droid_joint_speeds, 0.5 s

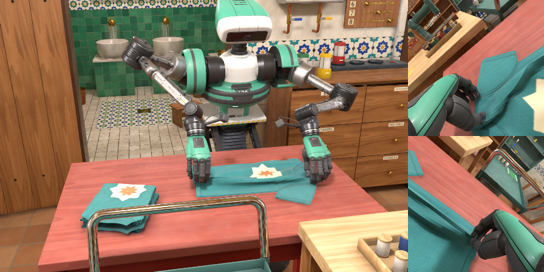R joints -35 130 29 107 72 -38 67, 581 -267 45, -3 1 -100, 100 -5 -3, 0, tips 15 44 122, 19 59 125, 4 57 125, -12 53 122, -28 54 109. L joints 80 37 -73 97 40 -72 58, 619 93 22, 3 0 -100, -100 5 -3, 32, tips 15 -23 124, 21 -70 126, 4 -70 125, -12 -71 122, -28 -73 109. Torso joints 173. Base. Camera 1726 -507 644, -91 19 -36, 21 98 -1

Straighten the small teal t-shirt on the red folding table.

[0.00, 0.00, 0.00, 0.00, 0.00, 0.00, 0.00, 1.00, 0.000, 0.000, 0.000, 0.000, 0.000, 0.000, 0.000, 0.000, 0.000, 0.000, 0.000, 0.000, 0.000, 0.000, 0.000, 0.01, -0.01, 0.01, -0.01, 0.04, -0.03, -0.02, 0.59, 0.000, 0.004, 0.000, 0.000, -0.004, 0.000, 0.000, -0.004, 0.000, 0.000, -0.004, 0.000, 0.000, -0.004, 0.000, 0.000, 0.000, 0.000, 0.000]
